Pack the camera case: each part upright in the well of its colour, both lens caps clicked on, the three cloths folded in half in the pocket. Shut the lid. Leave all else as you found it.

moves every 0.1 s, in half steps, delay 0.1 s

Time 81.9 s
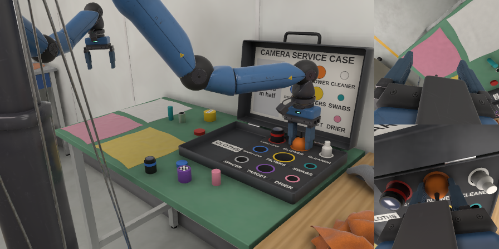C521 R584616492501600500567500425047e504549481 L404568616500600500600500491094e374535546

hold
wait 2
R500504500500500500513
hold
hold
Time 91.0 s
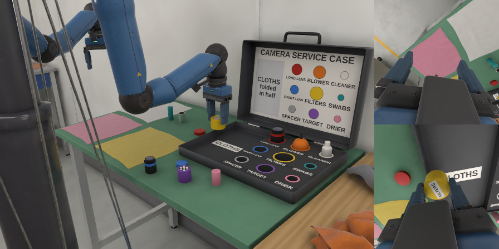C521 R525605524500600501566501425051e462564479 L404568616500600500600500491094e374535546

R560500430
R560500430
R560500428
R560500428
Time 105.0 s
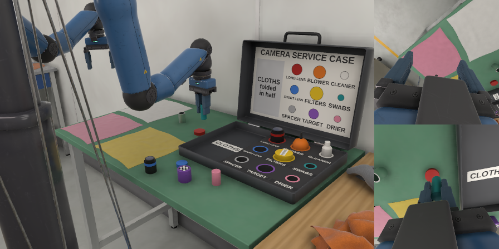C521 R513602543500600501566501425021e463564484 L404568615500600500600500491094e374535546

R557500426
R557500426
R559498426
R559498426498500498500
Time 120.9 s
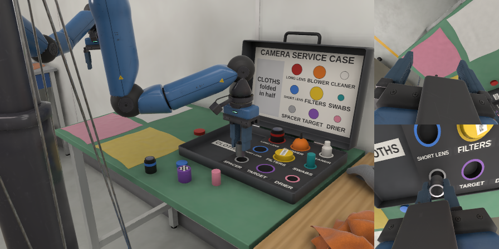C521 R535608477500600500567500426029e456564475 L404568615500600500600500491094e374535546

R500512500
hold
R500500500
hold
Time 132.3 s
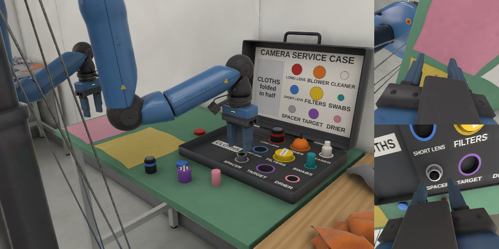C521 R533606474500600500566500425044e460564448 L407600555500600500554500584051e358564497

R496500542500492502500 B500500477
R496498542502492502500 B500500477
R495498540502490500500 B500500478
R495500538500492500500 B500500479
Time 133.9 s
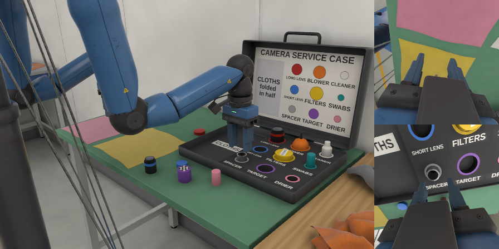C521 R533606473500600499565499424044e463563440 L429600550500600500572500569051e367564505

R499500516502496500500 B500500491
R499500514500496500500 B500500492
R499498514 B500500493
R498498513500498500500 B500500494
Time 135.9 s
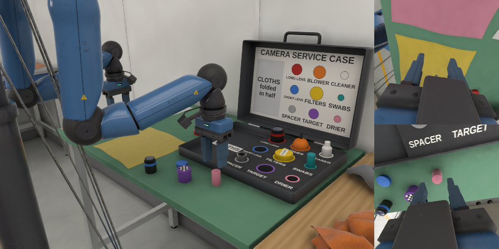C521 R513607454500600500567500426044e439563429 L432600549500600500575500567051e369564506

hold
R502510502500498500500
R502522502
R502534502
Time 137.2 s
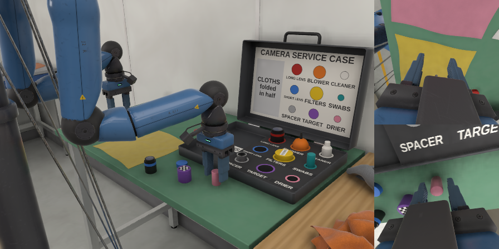C521 R514618454500600500567500426044e439563429 L432600549500600500575500567051e369564506

R500500500500500500460
R500500500
R500500500500500500462
hold
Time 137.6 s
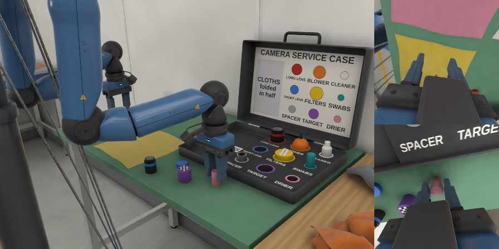C521 R514617454500600500567500426024e439563429 L432600549500600500575500567051e369564506

hold
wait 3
R502480500
R506460499
R521446494
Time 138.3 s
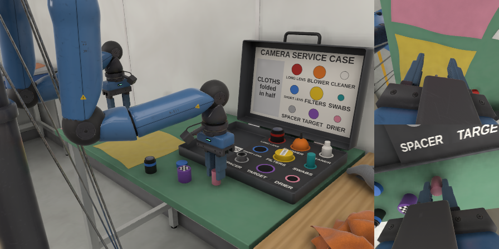C521 R514614454500600500567500426024e440564429 L432600549500600500575500567051e369564506

R539444491500500498500
R561462489
R579486485
R586498482
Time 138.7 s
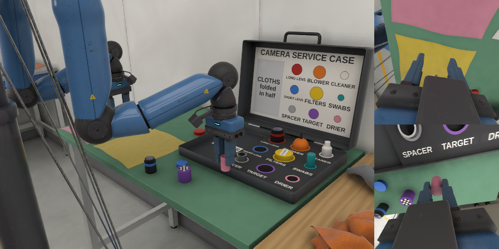C521 R525605452501600500567500426024e452564433 L432600549500600500575500567051e369564506

R588500481
R586500484
R585500484
R585498484
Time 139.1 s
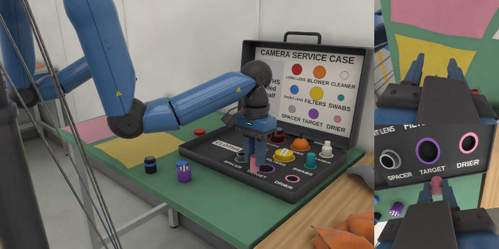C521 R544605449500600500567500426024e469562436 L433600549500600500575500567051e369564506

R583498485
R567498487
R547500491
R523498494
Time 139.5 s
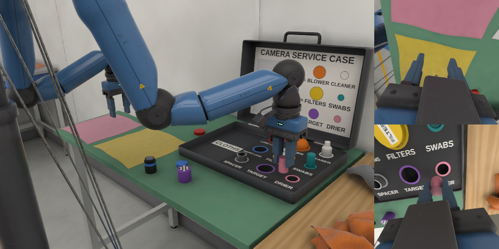C521 R560605446500600500567500426024e483558436 L433600549500600500575500567051e369563506

R506498497
R500498500
hold
hold
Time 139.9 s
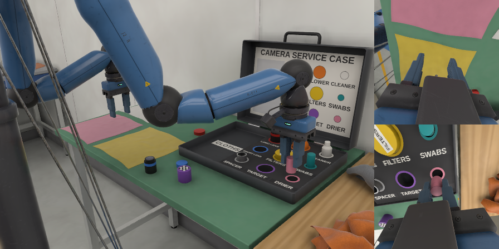C521 R562605445501600500567500426024e483558436 L432600549500600500575500567051e369563506

R502506502
R504510501
R506516501500502502500
R506520501
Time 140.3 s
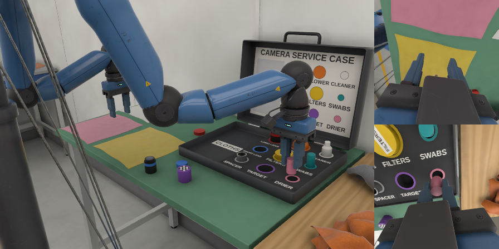C521 R563607445500600500567500426024e484558436 L433600549500600500575500567051e369564506

R502518500
R500512500
R500506500
hold
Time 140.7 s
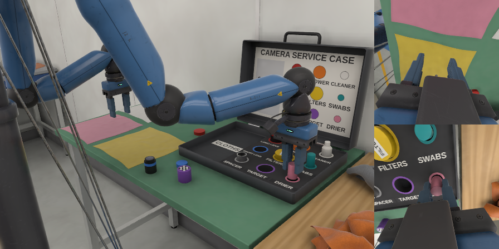C521 R564611445500600500567500426024e485558436 L433600549500600500575500567051e369564506

hold
R500500500
R500504500
R500508500
R500508498
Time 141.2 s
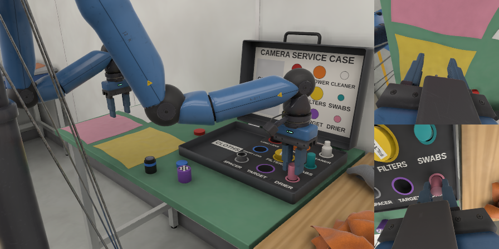C521 R564611445500600500567500426024e485558436 L432600549500600500575500567051e369564506

R498508498
R498510500
R500510500
R500508500500498498500
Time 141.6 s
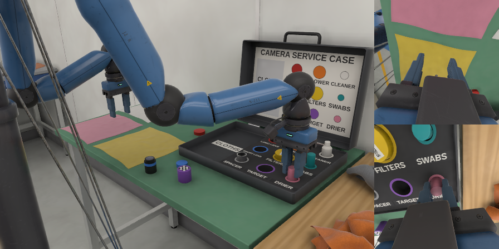C521 R564613445499600500567500426024e485558436 L432600549500600500575500567051e369564506

R500508500
R500510500
R500510500
R500508500
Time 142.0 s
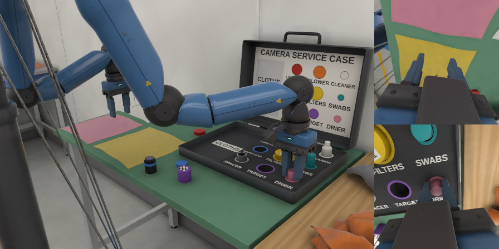C521 R564616445500600500567500426024e484558436 L432600549500600500575500567051e369564506

R500508500
hold
hold
hold
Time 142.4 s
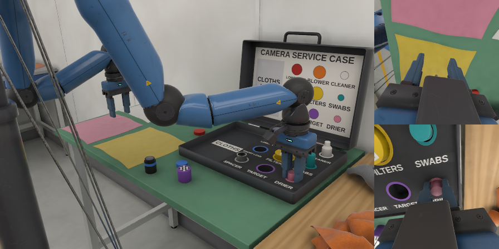C521 R564616445501600500567500426024e484558436 L432600549500600500575500567051e369563506

R502500500
hold
hold
hold
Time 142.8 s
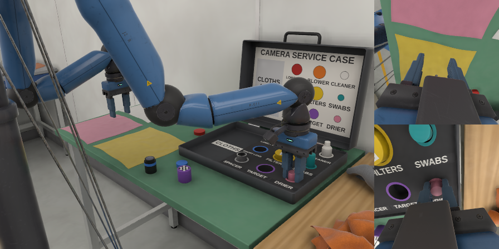C521 R564616445500600500567500426024e484558436 L432600549500600500575500567051e369564506

R500500500500500500516
hold
hold
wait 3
R498500500
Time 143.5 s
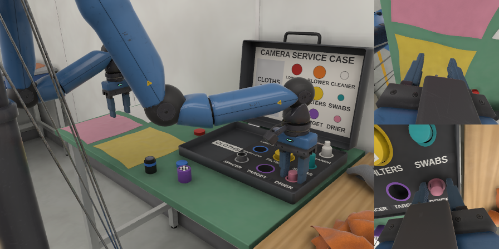C521 R564616445500600500567500426040e485558436 L432600549500600500575500567051e369564506

hold
hold
R500492498
R498480498
R494466499
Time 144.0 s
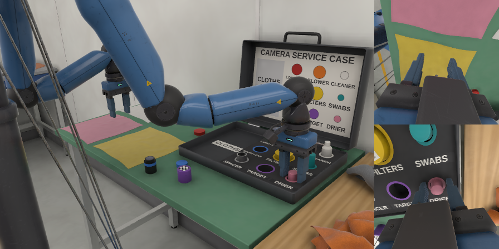C521 R564614445500600500567500426040e484558436 L433600549500600500575500567051e369564506

R490458500
R488462500
R488474500
R492486501
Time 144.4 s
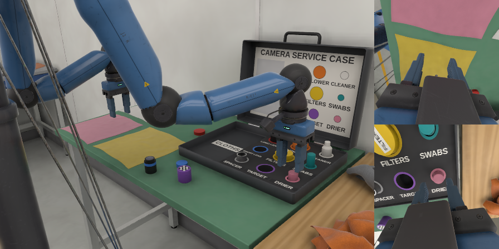C521 R561607445500600500567500426040e482559436 L432600549500600500575500567051e369564506

R498496500
hold
hold
R481500508
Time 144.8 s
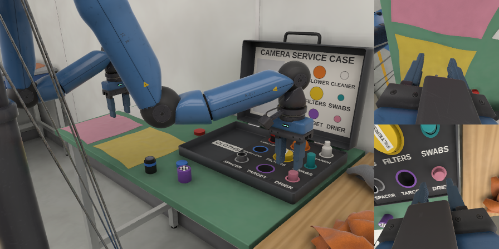C521 R561606445500600500567500426040e482559436 L433600549500600500575500567051e369564506

R460498516500500500505
R437500524
R420500529500502500508
R413500533
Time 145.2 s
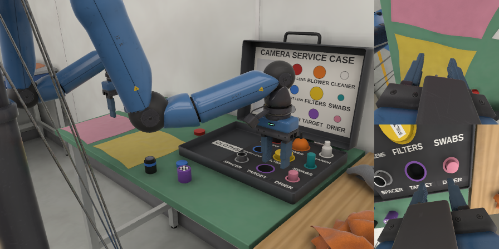C521 R548606450500600500567500426048e471562436 L433600549500600500575500567051e369564506

R413498533500500502503
R412500531
R414502530502500500503
R414502528
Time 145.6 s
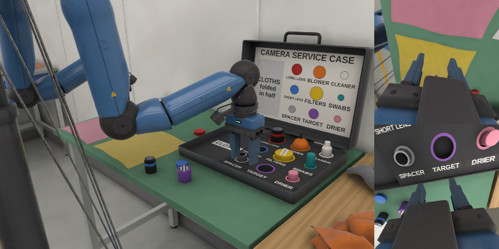C521 R529606457501600500567500426054e454564434 L432600549500600500575500567051e369564506

R411500525
R410502519500500502500
R409504513500500502503
R408506507
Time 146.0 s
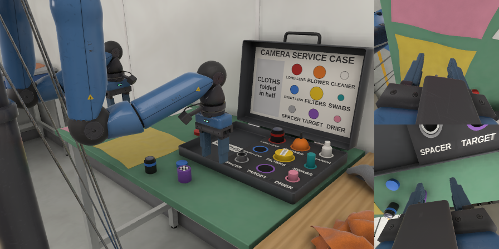C521 R509607461501600500567500426057e438563427 L432600549500600500575500567051e369564506

R411506504
R429504501
R449502501
R474502501
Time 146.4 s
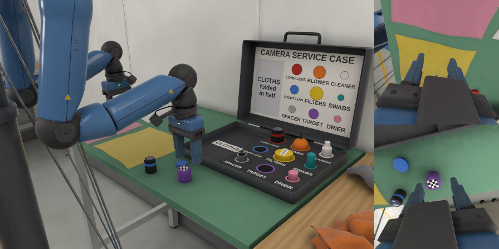C521 R493607462501600500567500426057e428560417 L432600549500600500575500567051e369564506

hold
R500500500
hold
R500502500
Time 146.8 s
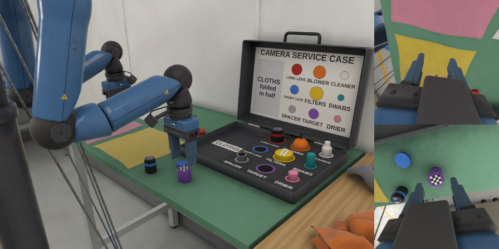C521 R492608462500600500567500426057e427560416 L433600549500600500575500567051e369564506

R498510500
R498518502
R498530502
R500538500500498500500
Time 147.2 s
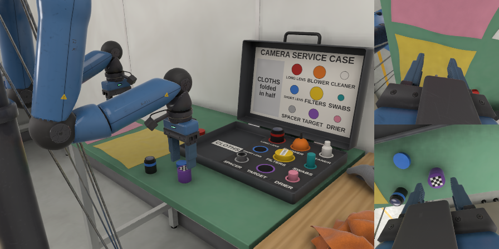C521 R492612462500600500567500426057e427560416 L432600549500600500575500567051e369563506

R500534500
R500524500
R500512500
hold
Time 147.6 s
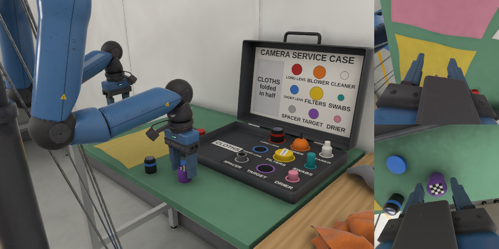C521 R492617462500600500567500426057e427560416 L432600549500600500575500567051e369564506

hold
R500500500500500500460
R500500500500500500460
R500500500500500500460
hold
R500498500500500500460
R500498500500500500460
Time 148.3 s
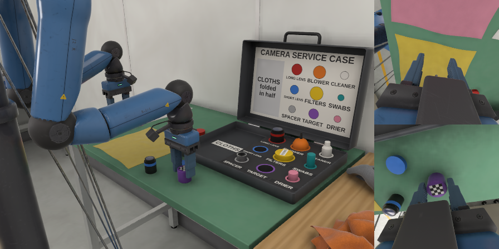C521 R492617462500600500567500426039e427560416 L432600549500600500575500567051e369564506

hold
hold
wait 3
R500482500
R506462499
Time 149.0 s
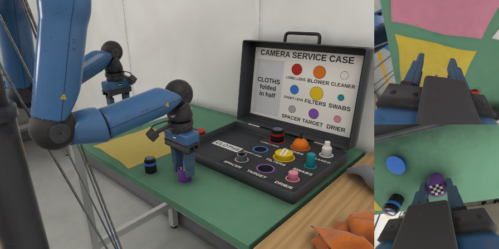C521 R492616462500600500567500426039e427560416 L432600549500600500575500567051e369564506

R521446494
R539442491498502500500
R561460489
R579484485
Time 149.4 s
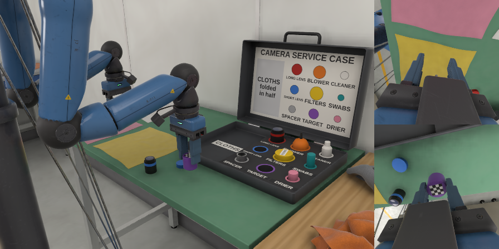C521 R500605460500600500567500426039e432562422 L432600549500600500575500567051e369564506

R585496484
R585498484500500500500
R585498484
R585498484
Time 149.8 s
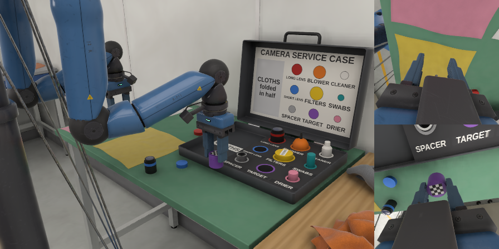C521 R519605457499600500567501426039e446564431 L433600549500600500575500567051e369564506

R585498488
R586500494
R585502508
R579502520
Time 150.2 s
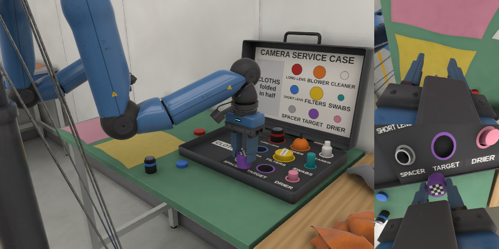C521 R538605456499600500567501426039e463563436 L432600549500600500575500567051e369564506

R561500523
R542500519
R522498510
hold
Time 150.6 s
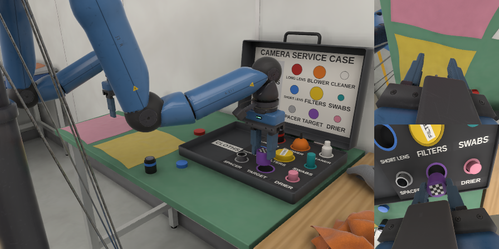C521 R549605460499600500567500426039e473561439 L433600549500600500575500567051e369564506

R498500500
R498500500
hold
hold
R502504502
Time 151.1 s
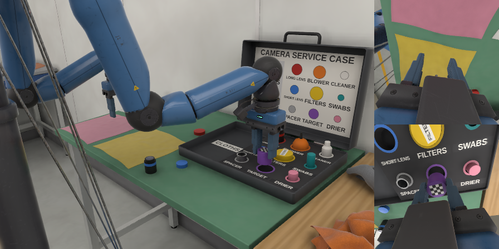C521 R548605460500600500567500426039e473561439 L432600549500600500575500567051e369564506

R502510502
R503514504
R505518503500500498500
R504518501
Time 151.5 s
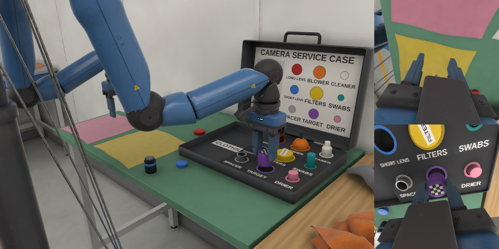C521 R549608461500600500567500426039e473561439 L432600549500600500575500567051e369564506

R500512502
R500506500
hold
hold
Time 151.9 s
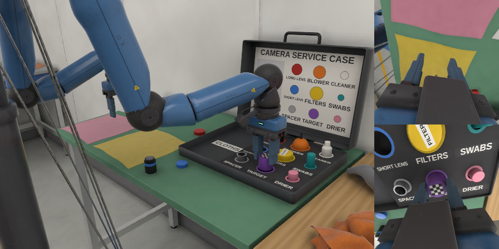C521 R549611461500600500567500426039e473561439 L432600549500600500575500567051e369564506

hold
R498500500
R498504500
R500508500
R500510500
